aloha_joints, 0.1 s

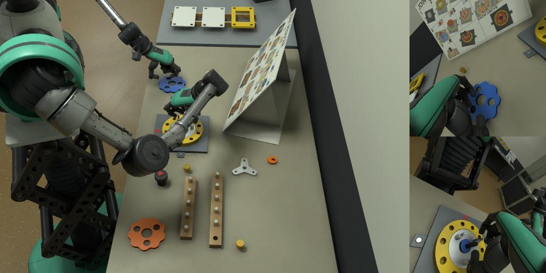R joints 43 24 -53 84 86 -93 -96, 380 -30 65, 2 11 -99, -77 63 5, 21, tips 16 22 107, 17 72 108, 6 44 74, -10 41 66, -22 39 59. L joints 75 73 -114 124 17 -43 77, 383 234 34, 1 0 -100, -98 18 -1, 24, tips 17 -20 106, 17 -74 107, 6 -44 75, -10 -41 66, -22 -39 60. Torso joints 363. Base. Camera 141 -1041 1051, 21 67 -72, 95 -30 0
[1.301, 1.282, -1.996, 2.161, 0.302, -0.743, 1.346, 0.25, 0.017, -0.020, 0.106, 0.017, -0.074, 0.107, 0.006, -0.044, 0.075, -0.010, -0.041, 0.066, -0.022, -0.039, 0.060, 0.748, 0.418, -0.933, 1.470, 1.499, -1.630, -1.673, 0.22, 0.016, 0.022, 0.107, 0.017, 0.072, 0.108, 0.006, 0.044, 0.074, -0.010, 0.041, 0.066, -0.022, 0.039, 0.059, 0.363, 0.000, 0.000, 0.000]

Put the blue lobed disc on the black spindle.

[1.286, 1.289, -1.999, 2.154, 0.278, -0.728, 1.356, 0.25, 0.016, -0.019, 0.106, 0.016, -0.074, 0.108, 0.006, -0.043, 0.074, -0.010, -0.041, 0.067, -0.022, -0.039, 0.060, 0.748, 0.418, -0.933, 1.470, 1.498, -1.630, -1.672, 0.22, 0.016, 0.022, 0.107, 0.017, 0.072, 0.108, 0.006, 0.044, 0.074, -0.010, 0.041, 0.066, -0.021, 0.039, 0.059, 0.363, 0.000, 0.000, 0.000]
